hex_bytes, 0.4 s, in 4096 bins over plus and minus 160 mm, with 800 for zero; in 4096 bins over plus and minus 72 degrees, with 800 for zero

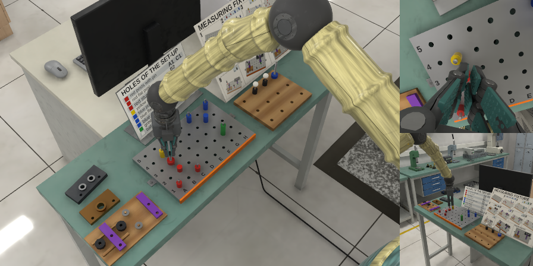R -125 1123 815, -1 100 0, 99 1 14, 6. Camera 1212, -2 79 61, 100 3 0

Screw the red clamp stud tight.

7C28828107FB803DA7FED
